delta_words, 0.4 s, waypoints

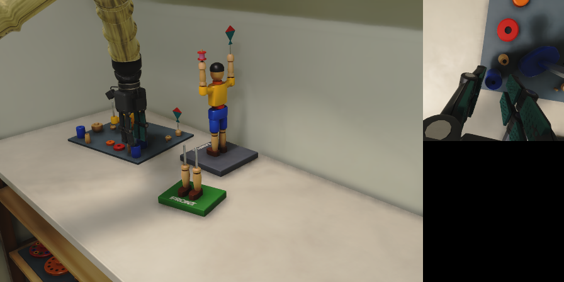R -250 522 1276, 0 100 0, 69 1 73, 35. Base. Camera 598, -1 39 92, 100 3 0

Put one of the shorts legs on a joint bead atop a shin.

R down 31 B500500500
